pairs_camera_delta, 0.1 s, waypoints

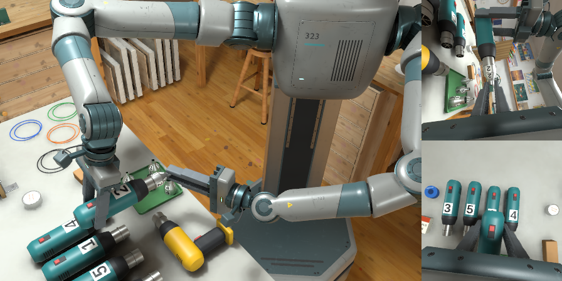R -275 174 972, -21 82 53, -59 -54 60, 54. L -99 84 1061, -90 -29 34, 0 -75 -66, 14. Camera 1724, -1 -74 -67

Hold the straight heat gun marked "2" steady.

R: position x=-1 y=-1 z=+0 rotation rx=+0.0 ry=+0.4 rz=+0.0 grip=-10 | L: position x=+0 y=-1 z=+1 rotation rx=+0.3 ry=+0.2 rz=+0.2 grip=-14
